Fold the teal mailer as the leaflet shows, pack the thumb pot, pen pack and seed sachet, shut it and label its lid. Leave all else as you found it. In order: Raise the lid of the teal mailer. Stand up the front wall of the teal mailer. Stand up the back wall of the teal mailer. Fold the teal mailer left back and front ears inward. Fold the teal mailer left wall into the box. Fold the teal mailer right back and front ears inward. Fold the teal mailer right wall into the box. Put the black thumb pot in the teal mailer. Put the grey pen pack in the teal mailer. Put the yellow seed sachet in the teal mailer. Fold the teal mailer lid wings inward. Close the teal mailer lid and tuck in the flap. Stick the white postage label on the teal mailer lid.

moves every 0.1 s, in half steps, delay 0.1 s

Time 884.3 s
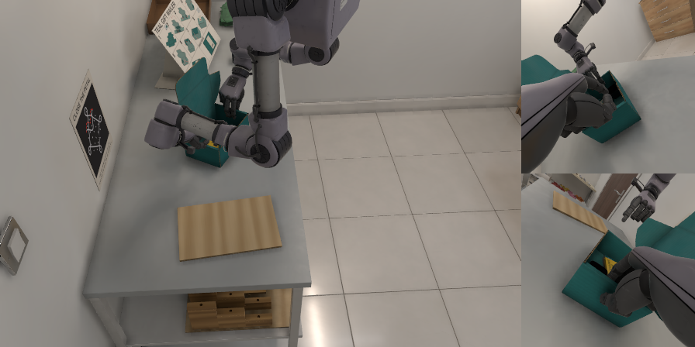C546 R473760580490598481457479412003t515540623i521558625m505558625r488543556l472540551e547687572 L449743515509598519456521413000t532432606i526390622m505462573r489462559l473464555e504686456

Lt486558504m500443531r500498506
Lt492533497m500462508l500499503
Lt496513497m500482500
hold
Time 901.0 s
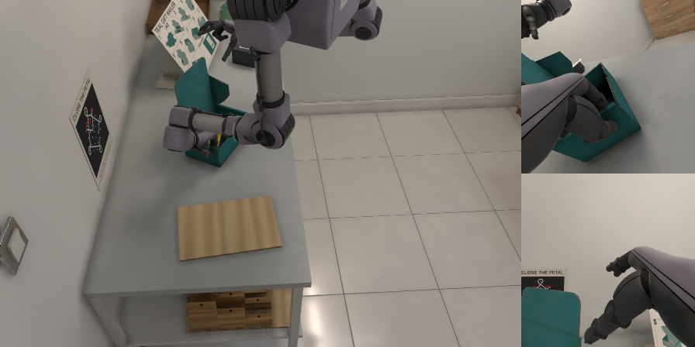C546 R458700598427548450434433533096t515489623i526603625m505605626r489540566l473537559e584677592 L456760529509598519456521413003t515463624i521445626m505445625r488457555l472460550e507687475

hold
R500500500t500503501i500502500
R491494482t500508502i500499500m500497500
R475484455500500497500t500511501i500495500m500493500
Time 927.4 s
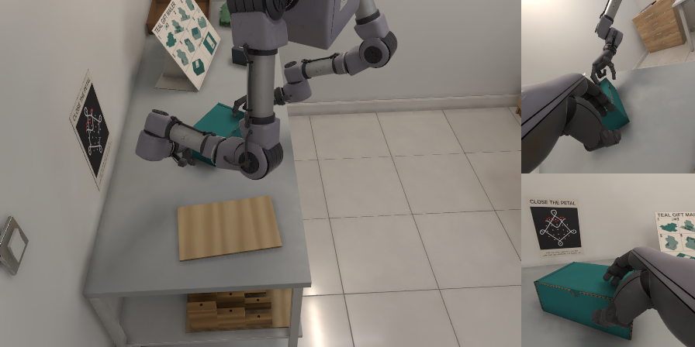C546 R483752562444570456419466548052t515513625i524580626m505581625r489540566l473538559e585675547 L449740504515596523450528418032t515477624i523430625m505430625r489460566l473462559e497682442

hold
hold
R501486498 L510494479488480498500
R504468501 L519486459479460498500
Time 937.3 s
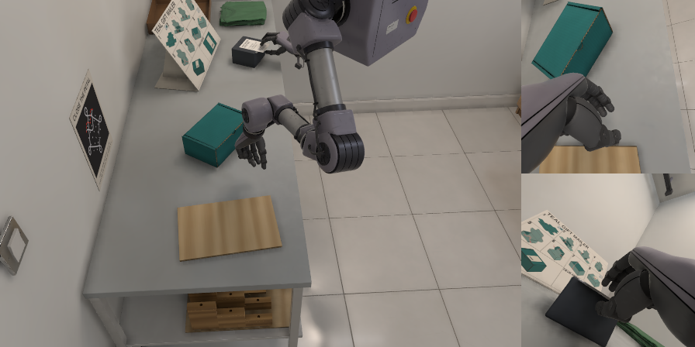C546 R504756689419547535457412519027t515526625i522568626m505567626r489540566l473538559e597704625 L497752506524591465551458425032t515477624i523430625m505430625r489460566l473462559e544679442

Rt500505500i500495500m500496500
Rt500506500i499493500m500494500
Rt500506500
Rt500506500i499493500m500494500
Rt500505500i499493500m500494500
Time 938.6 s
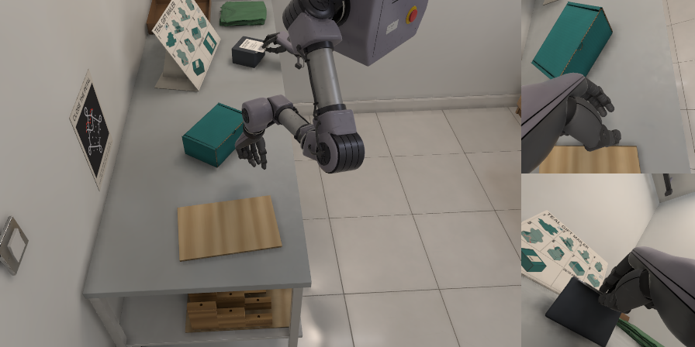C546 R504756689419547535457412519000t515539624i521553626m505554625r489540565l473538559e597704625 L497752506524591465551458425032t515477624i523430625m505430625r489460566l473462559e544679442

Rt501512495r500500497
Ri499491496m500493496r500500497l500500498
Rl500500498
Rr500500497l500500498
Rm500494497l500501498
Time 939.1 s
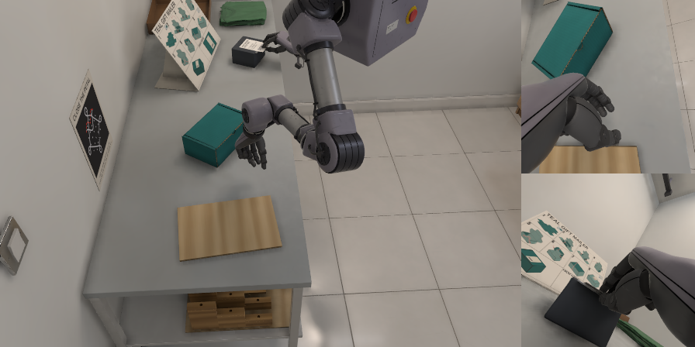C546 R504755689419547535457412519000t515540624i521553625m505553625r489540560l473538555e597704625 L497752506524591465551458425032t515477624i523430625m505430625r489460566l473462559e544679442

hold
Rr500501498l500501498
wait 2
R503496500r500501499l500501499
R504488498
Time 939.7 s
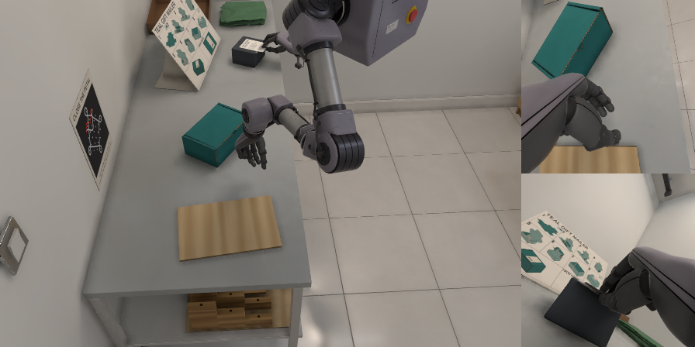C546 R504755689419547535457412519000t515540624i521553625m505553625r488541557l473539552e597704625 L497752506524591465551458425032t515477624i523430625m505430625r489460566l473462559e544679442

R512482495
R521474491t502511496r500501499
R527460489
R523442491
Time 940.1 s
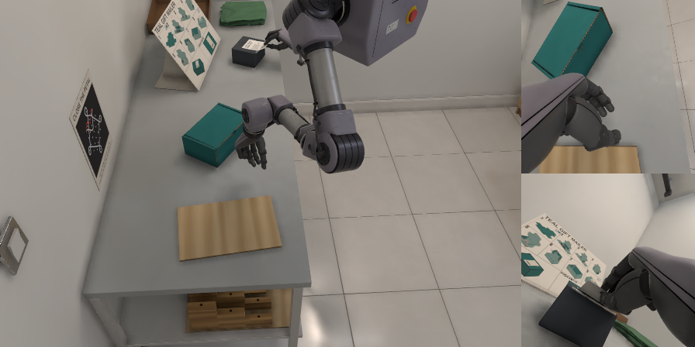C546 R507750687419547535457412519000t515541623i521552625m505552624r488542556l472540551e604707621 L497752506524591465551458425032t515477624i523430625m505430625r489460566l473462559e544679442

R523434488
R523436488
R522434490
R521432491
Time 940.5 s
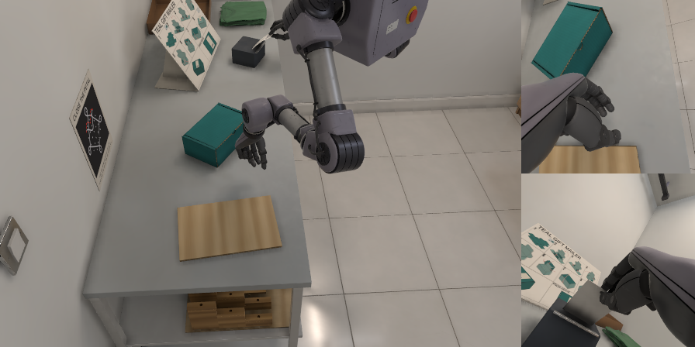C546 R512736685419547535456412519000t515541623i521552625m505552624r488543556l472540551e617709615 L497752506524591465551458425032t515477624i523430625m505430625r489460566l473462559e544679442

R516432493
R514438493
R507460495
R501488498
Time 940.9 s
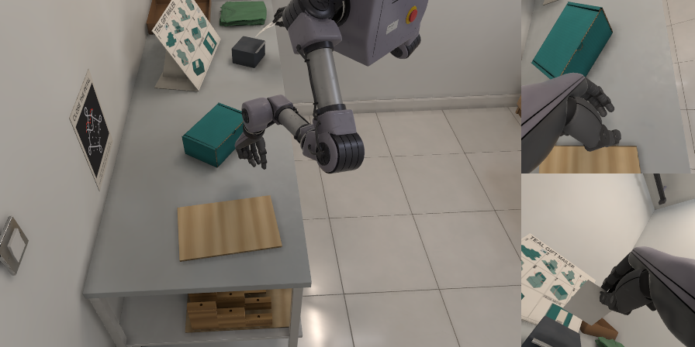C546 R516723684419547535457412519000t515541623i521552625m505552624r488543556l472540551e626708612 L497752506524591466551458425032t515477624i523430625m505430625r489460566l473462559e544679442

hold
hold
hold
hold
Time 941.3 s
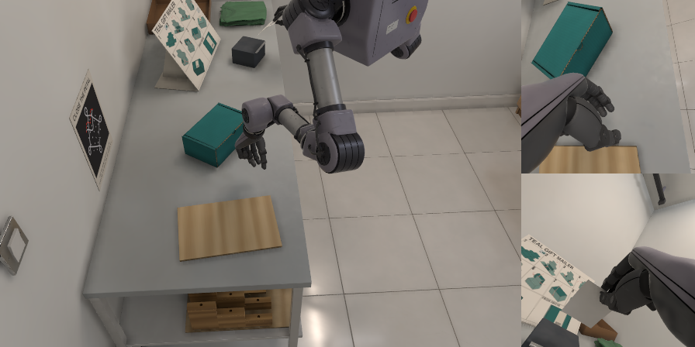C546 R516722684419547535457412519000t515541623i521552625m505552624r488543556l472540551e626708612 L497752506524591465551458425032t515477624i523430625m505430625r489460566l473462559e544679442

hold
R499498502
hold
hold
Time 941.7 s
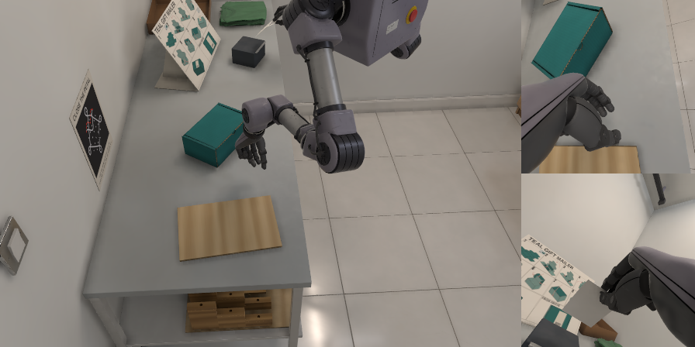C546 R515722684419547535457412519000t515541623i521552625m505552624r488543556l472540551e626708612 L497752506524591465551458425032t515477624i523430625m505430625r489460566l473462559e544679442

hold
B499501502
B496504509
B491508519
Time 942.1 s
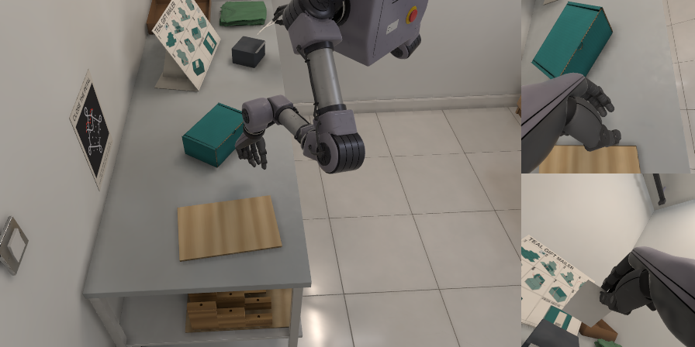C546 R515722683419547535457412519000t515541623i521552625m505552624r488543556l472540551e626708612 L497752506524591466551458425032t515477624i523430625m505430625r489460566l473462559e545679441

B486512529
B481515539
B477518547
R501500498 B472521554
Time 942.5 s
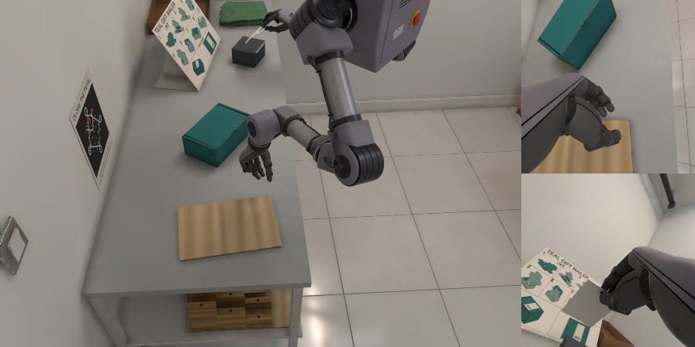C546 R502722668416547527455412514000t515541623i521552625m505552624r488543556l472540551e620708609 L502752490527591468559458431032t515477624i523430625m505430625r489460566l473462559e554679432

B469523561
B466525568
B464526571
B461528577
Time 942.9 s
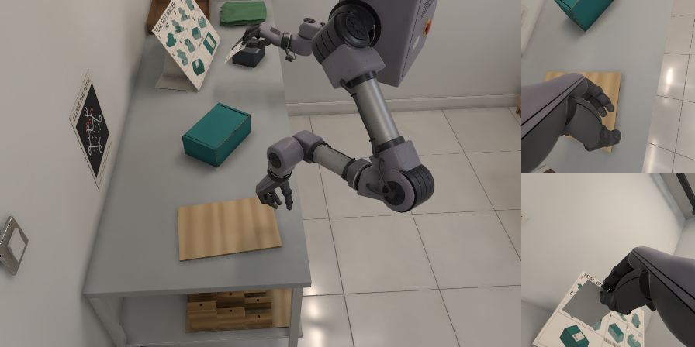C546 R482722634412547510453412505000t515541623i521552625m505552624r488543556l472540551e610708599 L516752460533591474571458443032t515477624i523430625m505430625r489460566l473462559e576679414

B460528578
B459529580
B460529579
B460529579
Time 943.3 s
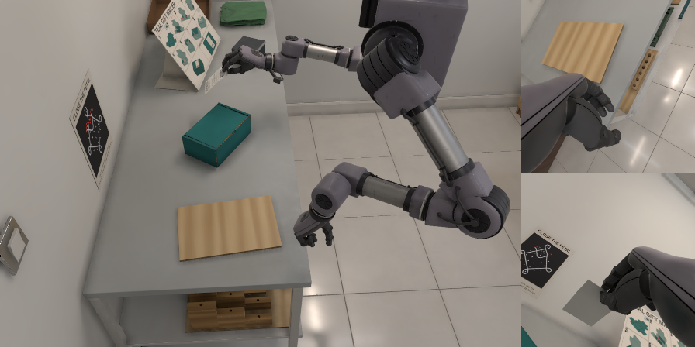C546 R467722588412547489453412494000t515541623i521552625m505552624r488543556l472540551e600708585 L542752427538591483582458462032t515477624i523430625m505430625r489460566l473462559e611679397

B461528577
B463526572
B467524566
B469523562
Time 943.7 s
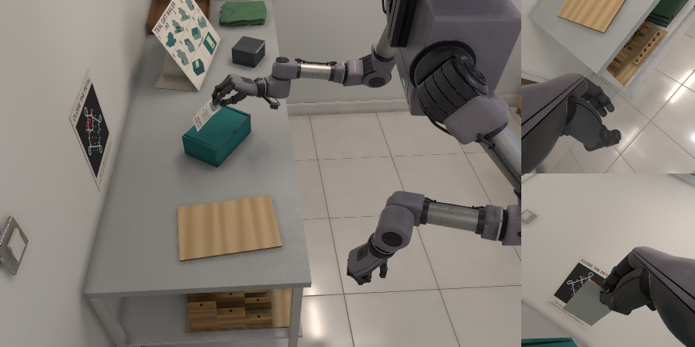C546 R463722543417547469456412484000t515541623i521552625m505552624r488543556l472540551e593708569 L573752402541591492589458481032t515477624i523430625m505430625r489460566l473462559e648678388

B473521554
B477518547
B481514539
B486511528
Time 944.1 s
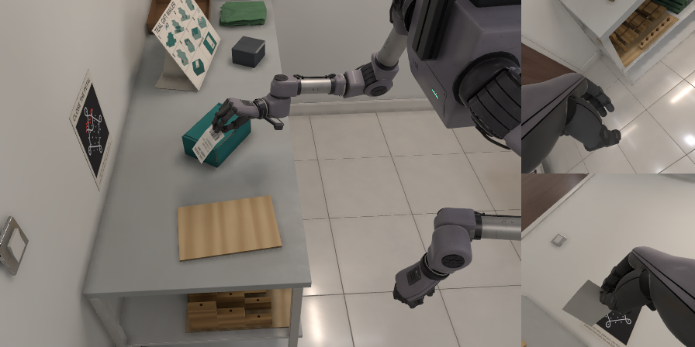C546 R467722510423547456459412477000t515541623i521552625m505552624r488543556l472540551e591708557 L597752389542591499591458496032t515477624i523430625m505430625r489460566l473462559e675679388

B491508519
B496504509
Rt503510497i499491497
hold
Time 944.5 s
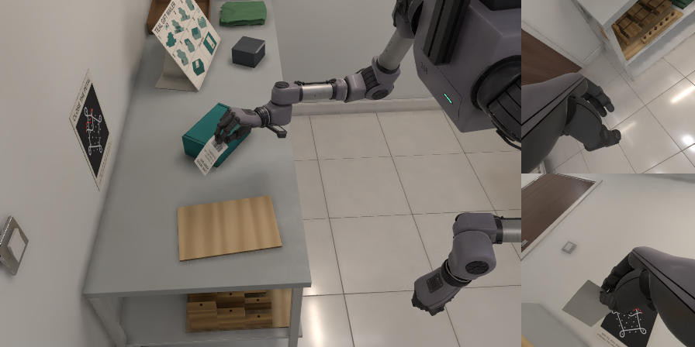C546 R469722501425547453460412475000t515541623i521552625m505552624r488543556l472540551e590708552 L605752386542591500591458500032t515477624i523430625m505430625r489460566l473462559e685679389

hold
hold
R499500510502498491500
R499500520507496482500
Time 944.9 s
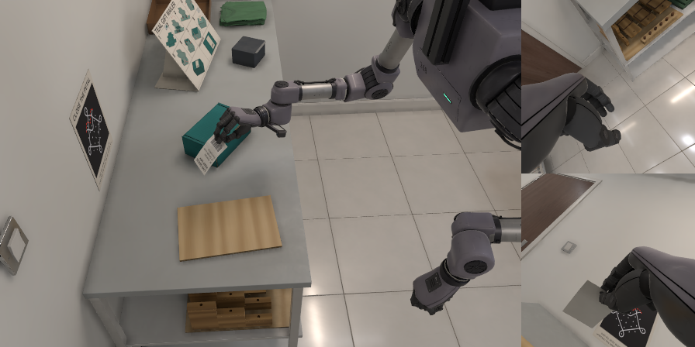C546 R468722502426548453459412475000t516541624i521552625m505552624r488543556l472540551e590708553 L604752386542591500591458500032t515477624i523430625m505430625r489460566l473462559e685679389

R499498526510498479500
R500498528511500475500
R499498533510504469500
R497496534511508468500
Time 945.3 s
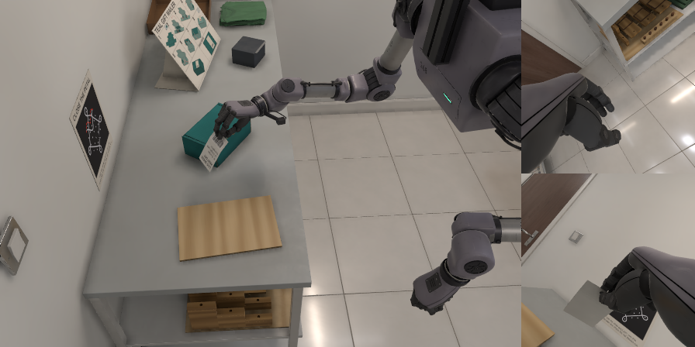C546 R469722508437563455445423468000t516541624i521552625m505552624r488543556l472540551e591709551 L604752386542591500591458500032t515477624i523430625m505430625r489460566l473462559e685679389

R497498534511512468500
R497498534511516468500
R497498531513520469500
R498498530513522472500
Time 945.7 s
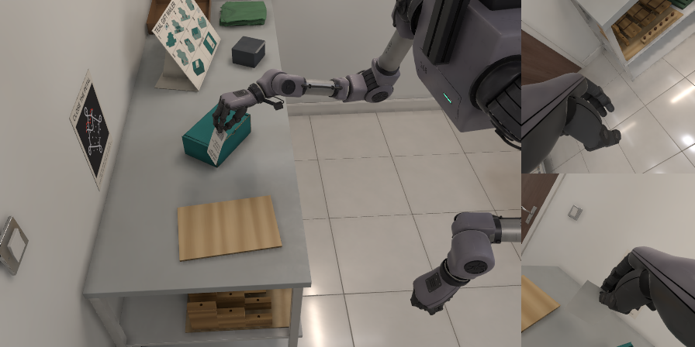C546 R469722516451580467426441468000t516541624i521552625m505552624r488543556l472540551e590709550 L604752386542591500591458500032t515477624i523430625m505430625r489460566l473462559e685679389

R498500530513524475500
R498500530514528478500
R500500528514530480500
R501502527513532485500
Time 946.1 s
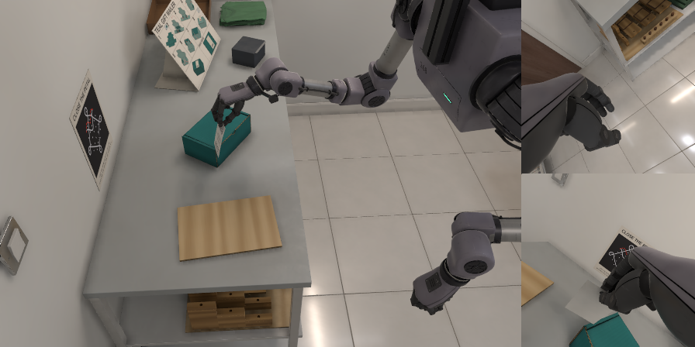C546 R468722523461591483411458479000t516541624i521552625m505552624r488543556l472540551e587710545 L604752386542591500591458500032t515477624i523430625m505430625r489460566l473462559e685679389

R500502528513532488500
R501502527512534492500
R501502527513534497500
R502504528514534502500
